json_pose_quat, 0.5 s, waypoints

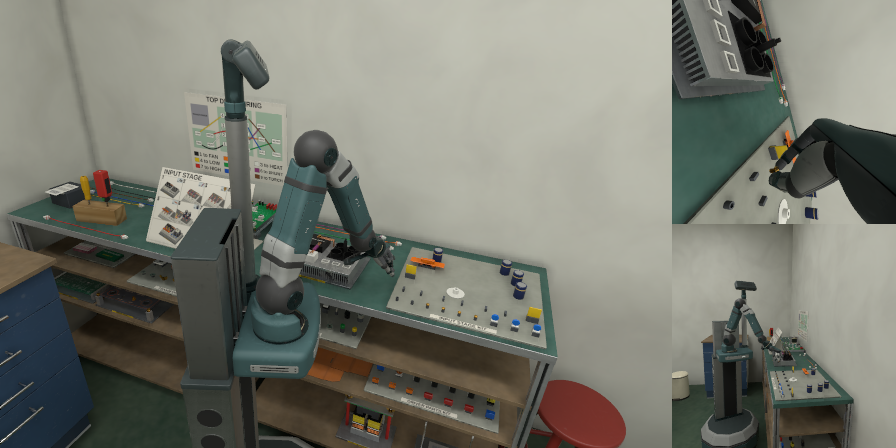R 380 342 99, 51 -3 -86, 17 98 7, 0, tips 15 36 124, 16 58 126, 7 43 71. Base. Camera 180 -843 867, 1 89 -45, 100 1 4
{"arm": {"position": [0.380, 0.342, 0.099], "rotation": [0.264, 0.091, 0.960, 0.011], "gripper": 0.000, "thumb": [0.015, 0.036, 0.124], "index": [0.016, 0.058, 0.126], "middle": [0.007, 0.043, 0.071]}, "base": [0.000, 0.000, 0.000]}

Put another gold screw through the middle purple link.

{"arm": {"position": [0.220, 0.466, 0.119], "rotation": [0.252, -0.109, 0.960, 0.064], "thumb": [0.016, 0.040, 0.124], "index": [0.017, 0.056, 0.125], "middle": [0.006, 0.043, 0.071]}}
